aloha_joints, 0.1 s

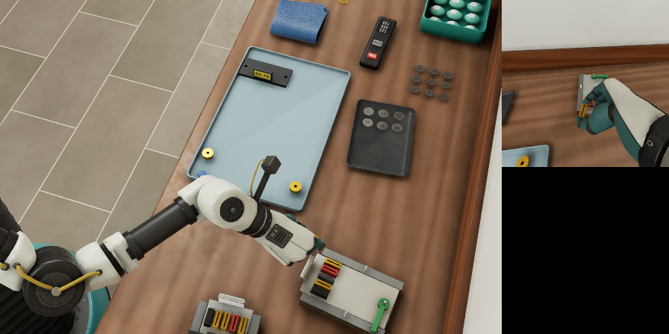R joints 16 43 76 5 -60 101, 514 -637 104, 57 0 -82, 0 -100 0, 17, tips 15 25 124, 15 67 125, 6 45 62, -10 43 55, -22 42 51. Torso joints 380. Base. Camera 41 -933 1192, 39 38 -84, 69 -72 0
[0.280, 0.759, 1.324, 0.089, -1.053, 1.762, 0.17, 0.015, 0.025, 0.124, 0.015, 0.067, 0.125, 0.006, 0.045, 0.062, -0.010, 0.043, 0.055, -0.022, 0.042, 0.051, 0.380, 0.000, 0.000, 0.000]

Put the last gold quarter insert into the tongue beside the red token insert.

[0.234, 0.891, 1.241, 0.354, -0.854, 1.555, 0.02, 0.016, 0.040, 0.120, 0.017, 0.052, 0.121, 0.006, 0.045, 0.062, -0.010, 0.044, 0.055, -0.022, 0.042, 0.050, 0.380, 0.000, 0.000, 0.000]
